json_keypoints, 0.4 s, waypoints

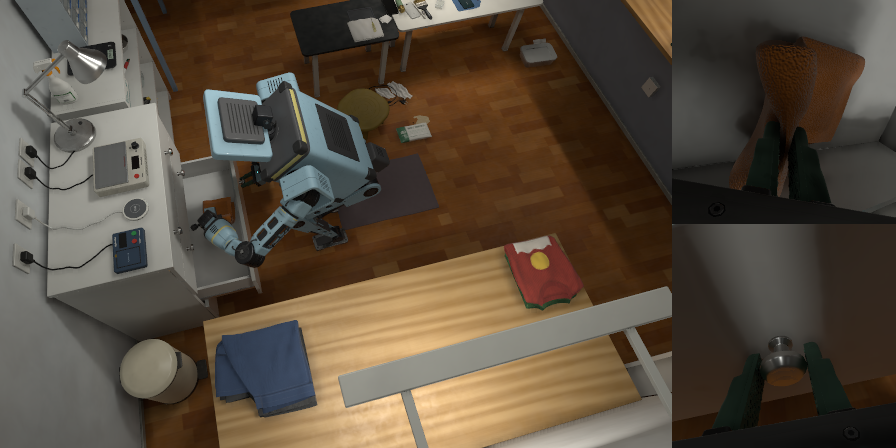R 404 -162 374, 91 0 -42, 0 -100 -1, 34. L 560 52 430, 0 -47 -88, 0 -88 47, 9. Base. Camera 208 1154 2414, -10 -43 -90, -97 23 -1
{"right": {"points": [294.6, -162.9, 424.8, 403.6, -135.3, 374.8, 403.5, -189.5, 374.1]}, "left": {"points": [560.2, 107.6, 536.6, 560.4, 38.7, 437.3, 560.4, 64.6, 423.6]}, "base": [0.0, 0.0, 0.000]}

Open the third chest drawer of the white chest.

{"right": {"points": [292.7, -160.7, 425.3, 401.5, -151.1, 374.7, 401.3, -171.3, 374.4]}, "left": {"points": [560.3, 118.2, 528.2, 560.4, 47.8, 430.3, 560.4, 69.6, 417.8]}, "base": [0.0, 0.1, 0.000]}
